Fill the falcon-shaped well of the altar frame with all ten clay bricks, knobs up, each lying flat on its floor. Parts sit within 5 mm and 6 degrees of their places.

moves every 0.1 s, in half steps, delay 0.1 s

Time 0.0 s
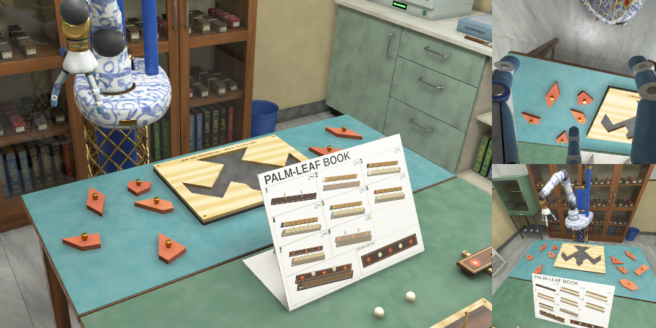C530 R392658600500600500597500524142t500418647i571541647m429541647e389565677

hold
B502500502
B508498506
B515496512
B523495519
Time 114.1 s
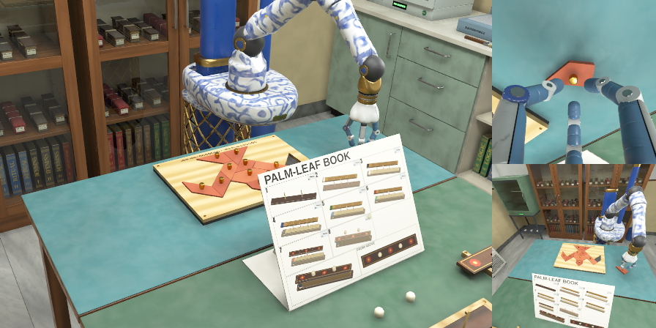C530 R597698624500600500575500434031t500476646i520512647m480512646e557588678

hold
hold
R500510500t500504500i496497500m503498500
R498522501
R498532501t500504500m504498500
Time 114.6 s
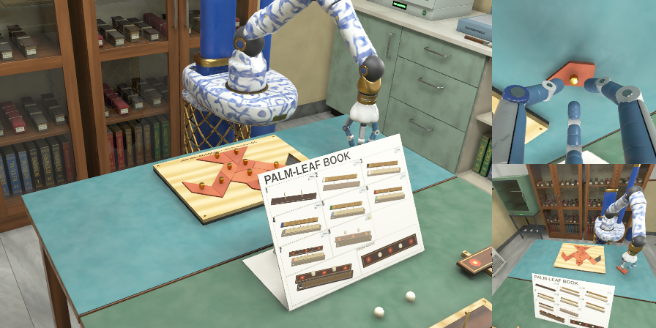C530 R597699624500600500575500434031t500477646i520512647m480512646e557588678

R500534500t500504500i495498500m504498500
R500530500t500504500i496498500m504498500
R500522500t500504500i496498500m504498500
R500512500t500504500i496497500m504498500
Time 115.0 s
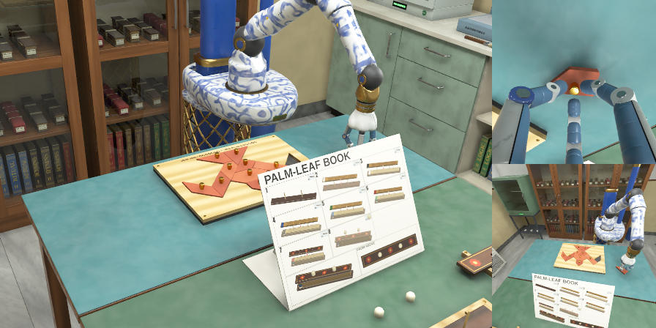C530 R597706624500600500575500434018t500483646i514508647m485509646e559592676

R500506500t500504500i496497500m504498500
R500502500t500504500i495497500m504497500
Rt500502500i500500499m500499500
Rt500506497i490495494m508495495
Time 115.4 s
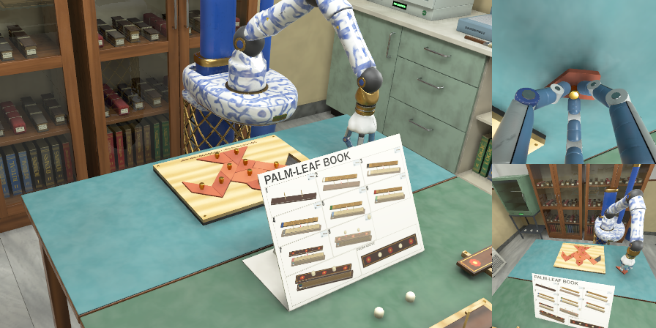C530 R597708624500600500575500434012t500486647i512507647m488507647e559592676

Rt500513493i482489488m517490489
Rm517490489
Ri483490489m516491490
Ri483491490
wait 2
R500490500
R500476500
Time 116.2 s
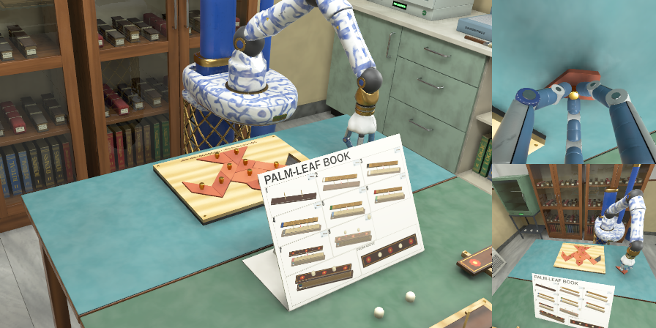C530 R597708624500600500575500434009t500488646i511506646m489506646e559592676

R498460501
R497450500500502500500
R492446499500506500500t500513493i481489488m518491489
R486450498501512502500t500515491i479488486m521489486
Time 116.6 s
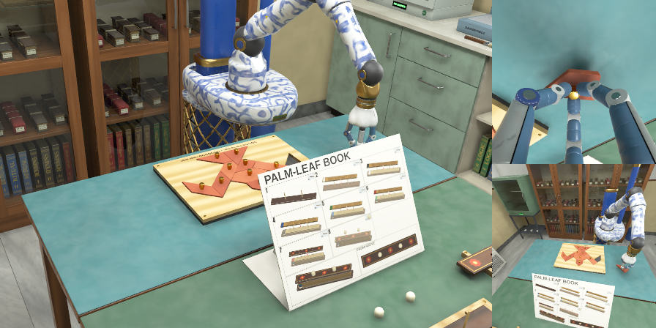C530 R596701624500600499575500434009t500488646i511506646m489506646e557588678

R475466497501522502500t500517490i477487484m523488485
R464482493501530502500
R455494492501534502500
R454498490501538502500
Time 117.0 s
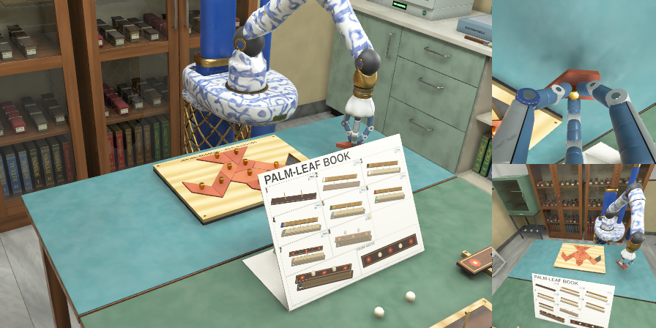C530 R592693623499600500565500424008t500488646i511506646m489506646e554584680

R453500491500540503500
R454498493500540503500
R452498494500538503500
R451500492500538503500
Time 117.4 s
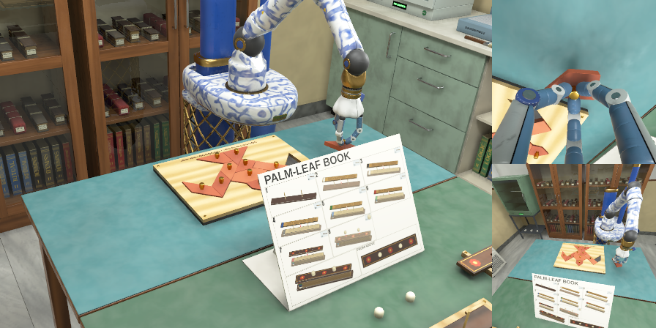C530 R582693621498600500541501409008t500488646i511506646m489506646e551582680

R453500491500540503500
R454500493500540503500e501498504
R454498493500540503500
R453500491500538503500
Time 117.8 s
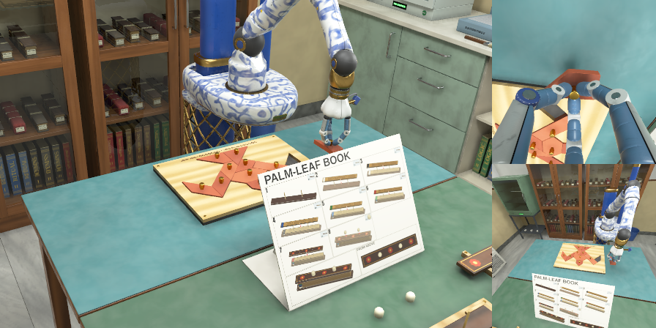C530 R572693620497600501514501401008t500488646i511506646m489506646e550581681

R453498491498538504500
R453500491498538504500
R454500493500540503500
R453500491500540503500
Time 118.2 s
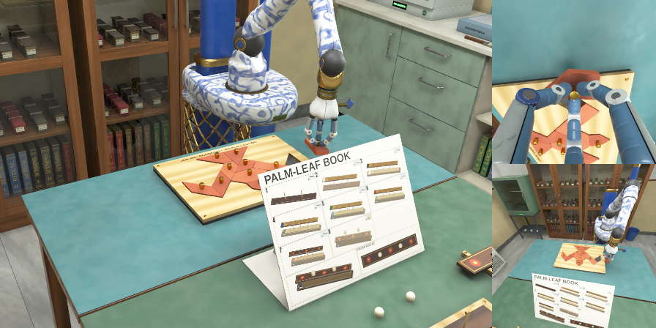C530 R561693618495600501483500402008t500488646i511506646m489506646e549580681

R453500491498538504500
R454500493498538504500
R454504493497538502500
R457510493497536502500
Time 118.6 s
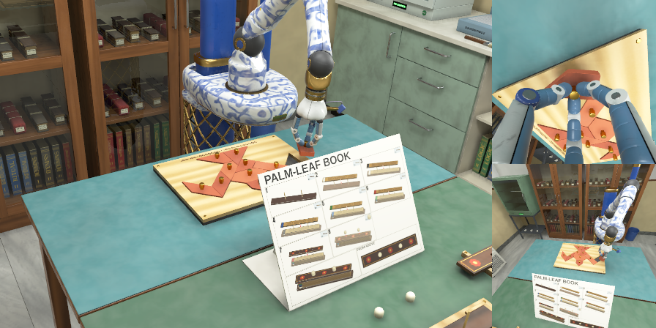C530 R552693616493600501459499409008t500488646i511506646m489506646e548580680

R465516494498528504500
R476520496500520503500
R486520498500512500500
R494520499
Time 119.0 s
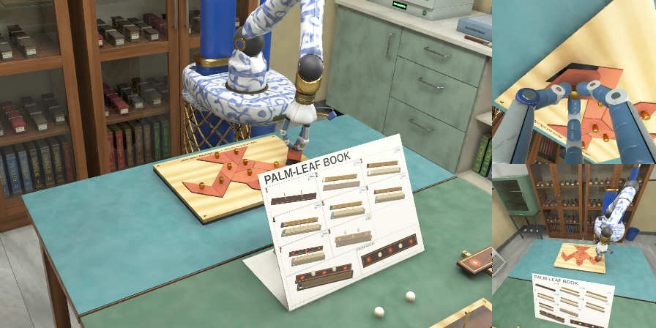C530 R545696615492600502441497419008t500488646i511506646m489506646e548582678

R500516500
R500510500
R500504500
Rm523489484
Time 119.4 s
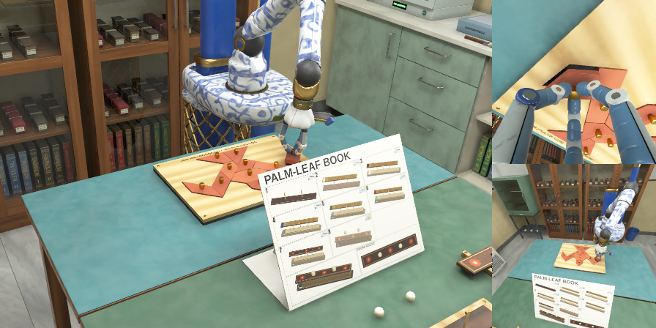C530 R544700615492600502439497421008t500488646i511506646m489506646e549583676

hold
hold
hold
R501500502497502500500
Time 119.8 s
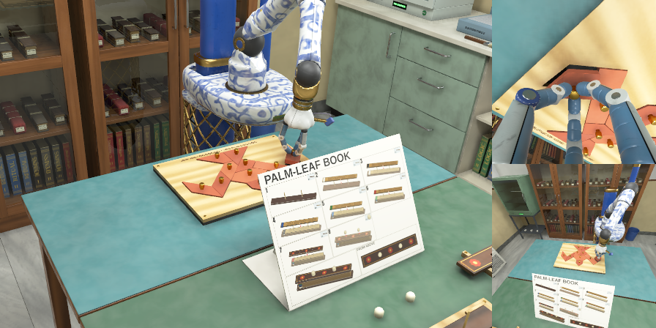C530 R544700615492600502439497421008t500488646i511506646m490507646e549583676

R503502500496502501500
R503500500496502501500
R503500500
R501502502
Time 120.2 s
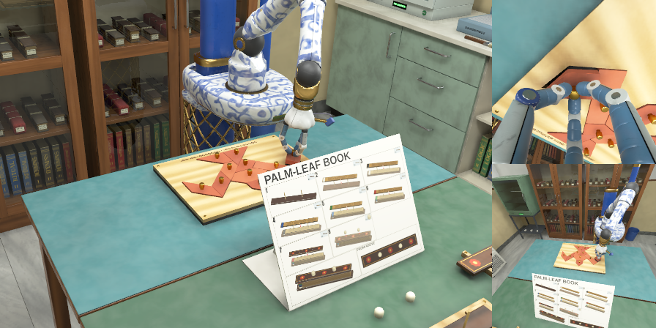C530 R545700615492600499438495422008t500488646i511506646m490507646e550583677

R500504500
R500504500
R499504498
R499504498
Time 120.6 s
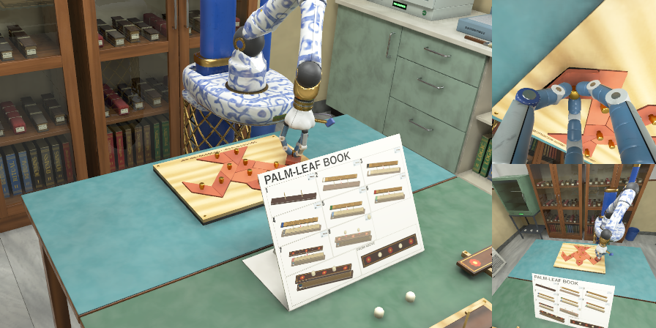C530 R545701615492600499438495422008t500488646i511505646m490507646e550584676

R499504498
R502504499
R503504498
hold
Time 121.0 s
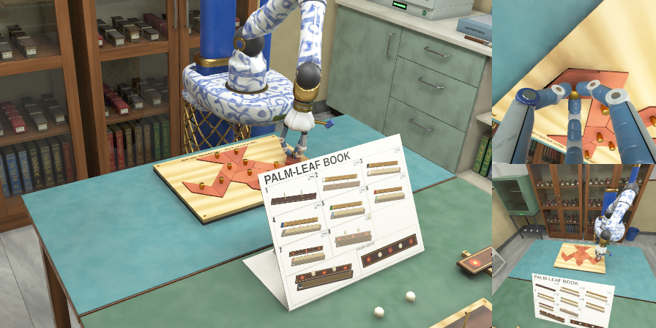C530 R545702615492600499438495422008t500488646i511505646m490507646e550584676

R500504500500500497500
R497508502498500491500
R495508504497500490500
R497508502497500490500
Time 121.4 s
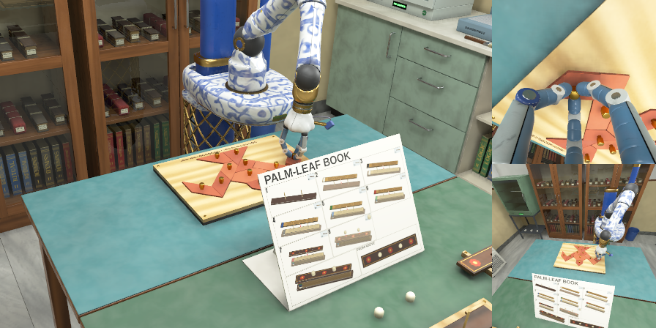C530 R545704615494600499438496422008t500488646i511506646m490507646e549584675

R498504501
R497502500499500496500
R498500501
hold
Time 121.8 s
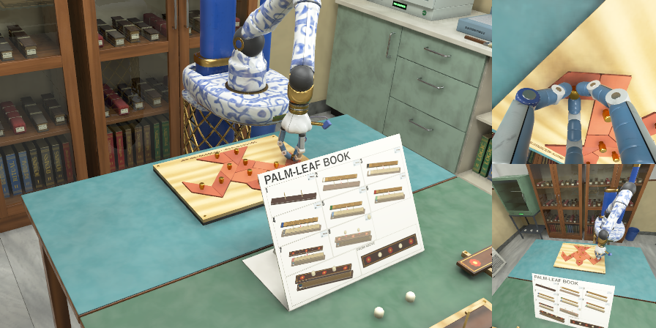C530 R544705615500600498438498422008t500488646i511506646m490507646e546583674

hold
Rt500509495i487494493m512494493
Rt500499500i499500500m501500500
Ri501500500m499500500
R500500500t500498500i501501500m499501500
